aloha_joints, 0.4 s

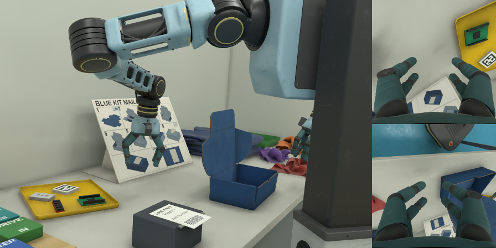R joints 40 62 -60 101 90 -66 -103, 428 -222 123, -3 43 -90, -66 67 34, 30, tips 19 -23 131, 19 23 131, -19 23 131, -19 -23 131. L joints 36 74 -60 115 62 -73 -53, 399 333 117, 9 5 -99, 10 99 6, 65, tips 19 41 131, 19 -41 131, -19 -41 131, -19 41 131. Torso joints 790. Base. Camera -676 522 392, 95 -28 -15, -27 -96 6
[0.620, 1.288, -1.053, 2.014, 1.074, -1.277, -0.930, 0.59, 0.019, 0.041, 0.131, 0.019, -0.041, 0.131, -0.019, -0.041, 0.131, -0.019, 0.041, 0.131, 0.689, 1.088, -1.042, 1.767, 1.562, -1.160, -1.806, 0.27, 0.019, -0.023, 0.131, 0.019, 0.023, 0.131, -0.019, 0.023, 0.131, -0.019, -0.023, 0.131, 0.790, 0.000, 0.000, 0.000]

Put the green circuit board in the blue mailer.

[0.151, 1.197, -0.474, 1.847, 1.083, -1.338, -0.207, 0.59, 0.019, 0.041, 0.131, 0.019, -0.041, 0.130, -0.019, -0.041, 0.131, -0.019, 0.041, 0.131, 0.689, 1.088, -1.042, 1.766, 1.562, -1.159, -1.806, 0.27, 0.019, -0.023, 0.131, 0.019, 0.023, 0.131, -0.019, 0.023, 0.131, -0.019, -0.023, 0.131, 0.791, 0.000, 0.000, 0.000]
